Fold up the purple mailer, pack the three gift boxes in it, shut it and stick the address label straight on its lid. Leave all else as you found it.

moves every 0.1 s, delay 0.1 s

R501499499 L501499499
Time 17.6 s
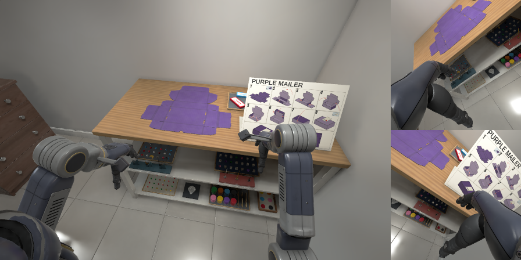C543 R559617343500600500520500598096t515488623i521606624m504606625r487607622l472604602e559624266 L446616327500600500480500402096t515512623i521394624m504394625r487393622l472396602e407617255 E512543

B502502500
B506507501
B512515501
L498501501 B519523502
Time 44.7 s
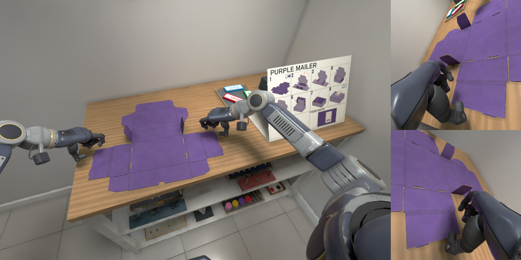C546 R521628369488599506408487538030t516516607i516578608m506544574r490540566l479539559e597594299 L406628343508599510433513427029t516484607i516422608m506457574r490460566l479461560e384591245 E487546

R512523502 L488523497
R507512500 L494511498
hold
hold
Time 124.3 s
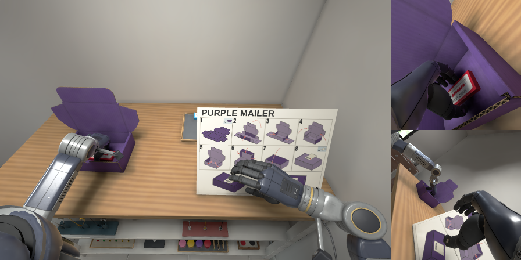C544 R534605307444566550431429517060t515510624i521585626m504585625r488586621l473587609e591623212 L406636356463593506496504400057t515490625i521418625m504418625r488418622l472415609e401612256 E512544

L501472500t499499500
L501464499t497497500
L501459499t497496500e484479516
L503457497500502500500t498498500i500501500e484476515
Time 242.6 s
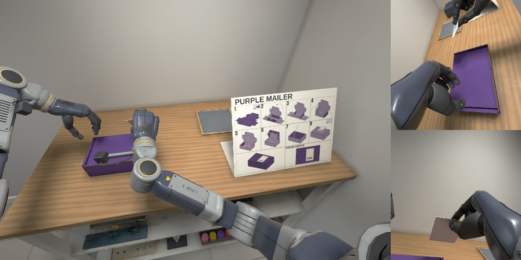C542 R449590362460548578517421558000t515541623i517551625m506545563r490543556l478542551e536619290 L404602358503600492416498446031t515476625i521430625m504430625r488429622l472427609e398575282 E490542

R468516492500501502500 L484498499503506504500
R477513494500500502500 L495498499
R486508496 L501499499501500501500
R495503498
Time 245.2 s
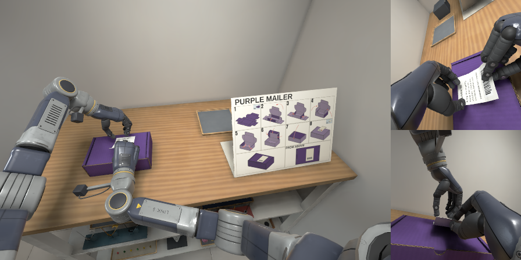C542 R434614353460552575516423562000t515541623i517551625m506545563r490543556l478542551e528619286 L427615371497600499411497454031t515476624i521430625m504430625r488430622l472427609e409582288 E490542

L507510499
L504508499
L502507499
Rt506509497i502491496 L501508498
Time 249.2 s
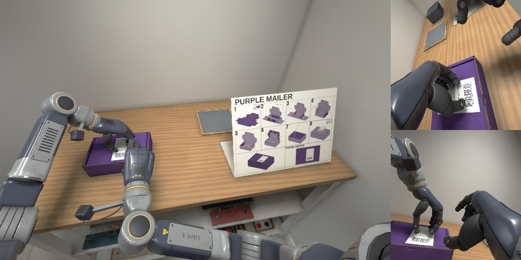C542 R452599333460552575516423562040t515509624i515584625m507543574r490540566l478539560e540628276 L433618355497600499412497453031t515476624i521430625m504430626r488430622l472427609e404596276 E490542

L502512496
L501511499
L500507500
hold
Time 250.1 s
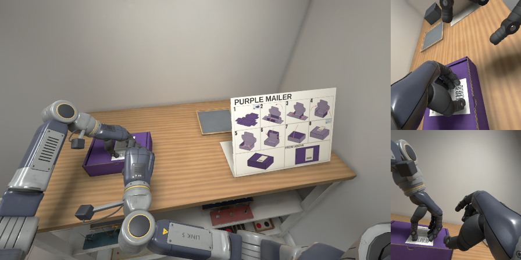C542 R452599333460552575516423562040t515509624i515584625m507543574r490540566l478539560e540628276 L434621353498600500411498454030t515476624i521431625m504431625r488430622l472427609e404599274 E490542

hold
L500506499
Li500498500
hold
R501499500 L500504499i500497500
L499497499m499497502
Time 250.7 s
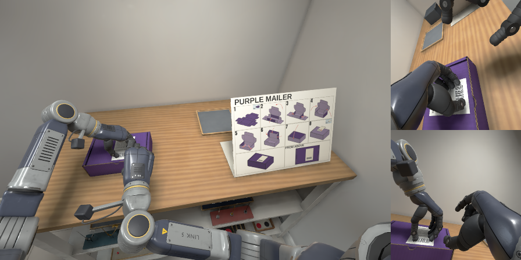C542 R452600334460552575516423562040t515509624i515584625m507543574r490540566l478539560e540628277 L434621353498600499411498454030t515476624i521431625m504431625r488430622l472427609e404599274 E490542

L497488499t500501500i500496501m499495502r500499500l500499500
L492480499i500499500m500497501
L485477497500499499500t500505500i500497500m500497499r500495500l500496500
L472480495501498498500l500496500
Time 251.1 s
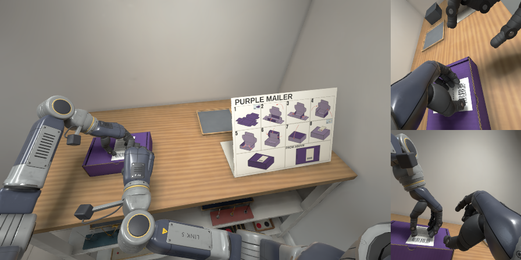C542 R452599333460552575516423562040t515509624i515584625m507543574r490540566l478539560e540628276 L432617352497600499411497454035t515477624i521427626m503427626r487429622l472427609e403597275 E490542

L462483495502497498500t500504500m500498499l500496500e485488493
L456484495502497498500t500506500i500495500m500496500r500495500l500495500
L455484495501497497500t500504500i500497500r500497500
L455483495502497497500t500508500i500493500m500493500r500493500l500493500
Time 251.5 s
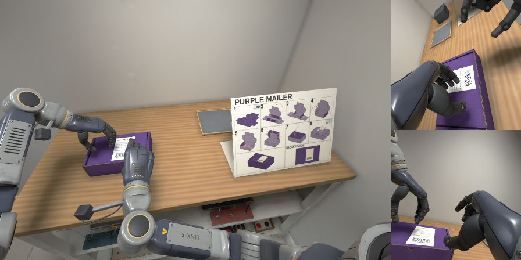C542 R452599333460552575516423562040t515509624i515584625m507543574r490540566l478539560e540628276 L416609350501600501413501450043t515482624i521424625m504424625r487424622l472422610e397592272 E490542

L456483495502496498500t500503500i500497500m500497500r500497500l500497500
L458484494502496498500t500508500i500492500m500493500r500492500l501495500
L462486495501497498500t500503500i500497500m500497500r500497500
L469488496501498498500t501507500i500493500m500493500r500493500l501497500
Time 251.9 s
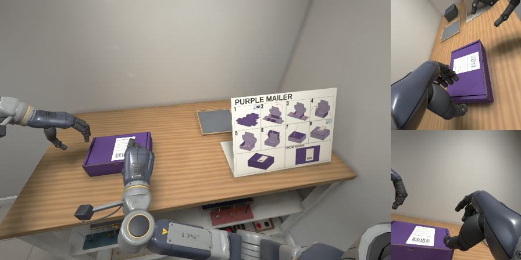C542 R452599333460552575516423562040t515509624i515584625m507543574r490540566l478539560e540628276 L397602349505600504416506446055t514488624i521418625m504418625r487418622l472415610e392585270 E490542

L477491497501499499500l500498500
L488495498l500497499
Lt500501500l500497499
hold
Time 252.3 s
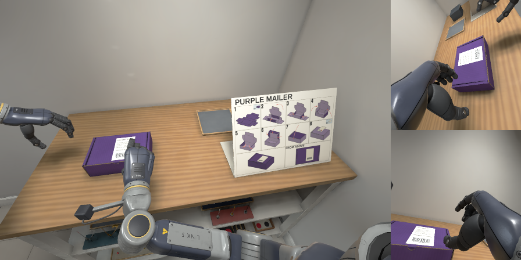C542 R452599333460552575516423562040t515509624i515584625m507543574r490540566l478539560e540628276 L386599348508600505418509444068t515495624i521412625m503412625r487411622l473411609e390579271 E490542

L502499499500499500500
hold
hold
hold
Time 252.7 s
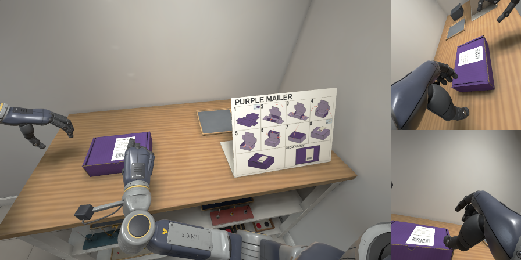C542 R452599333460552575516423562040t515509624i515584625m507543574r490540566l478539560e540628276 L386599348508600505418509443068t515495624i521411625m503411625r487411622l473411609e390579271 E490542

hold
hold
hold
hold
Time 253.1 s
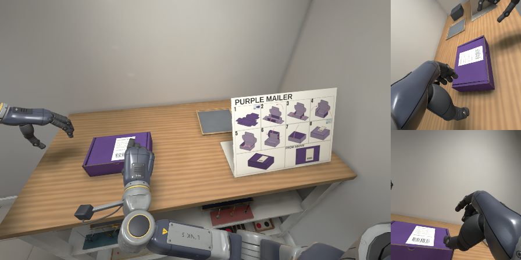C542 R452599333460552575516423562040t515509624i515584625m507543574r490540566l478539560e540628276 L386599348508600505418509443068t515495624i521411625m503411625r487411622l473411609e390579271 E490542

hold
hold
hold
hold
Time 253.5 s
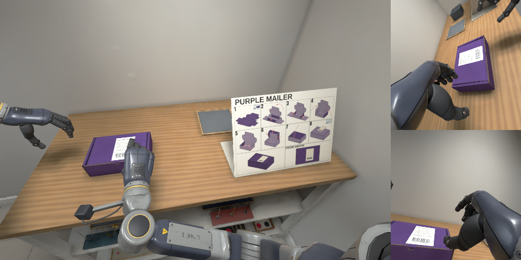C542 R452599333460552575516423562040t515509624i515584625m507543574r490540566l478539560e540628276 L386599348508600505418509443068t515495624i521411625m503411625r487411622l473411609e390579271 E490542

done
